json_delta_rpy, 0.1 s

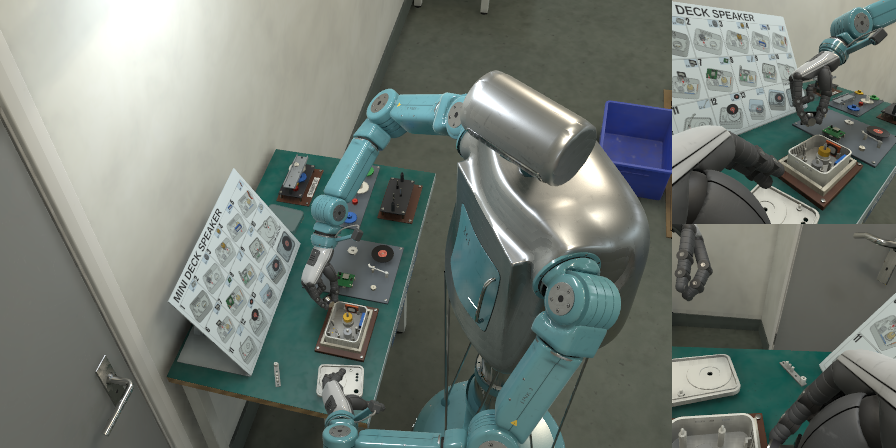R 393 -193 892, -21 40 -89, 90 44 -1, 5, tips 16 32 124, 16 60 125, 7 45 63. L 390 78 927, -64 -38 -67, -51 86 0, 96, tips 15 12 123, 21 -106 124, 4 -106 125. Base. Camera 556 856 2367, -12 -65 -75, -97 25 -6

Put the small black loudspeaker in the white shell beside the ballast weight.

{"right": {"position": {"x": 0.0, "y": 4.6, "z": 0.6}, "rotation": {"roll": -0.3, "pitch": 0.4, "yaw": 4.2}, "grip": 0.00}}
